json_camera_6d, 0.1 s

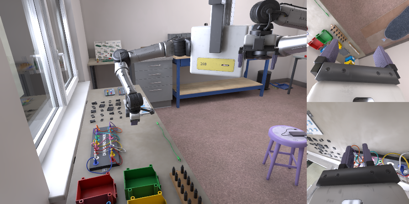R -116 112 1149, -10 69 71, 19 72 -67, 26. L 373 -137 706, 4 93 37, 87 15 -47, 94. Base. Camera 634, -4 -93 -37
{"right": {"position": [-0.116, 0.112, 1.149], "rotation": [0.976, -0.069, 0.208, 0.193, 0.719, -0.668], "gripper": 0.026}, "left": {"position": [0.373, -0.137, 0.706], "rotation": [0.492, -0.344, 0.799, 0.869, 0.153, -0.470], "gripper": 0.094}, "base": [0.000, 0.000, 0.000]}

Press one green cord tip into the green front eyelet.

{"right": {"position": [-0.067, 0.102, 1.170], "rotation": [0.940, -0.215, 0.266, 0.336, 0.729, -0.596], "gripper": 0.026}, "left": {"position": [0.372, -0.137, 0.706], "rotation": [0.492, -0.344, 0.800, 0.870, 0.153, -0.469], "gripper": 0.094}, "base": [0.000, 0.000, 0.000]}
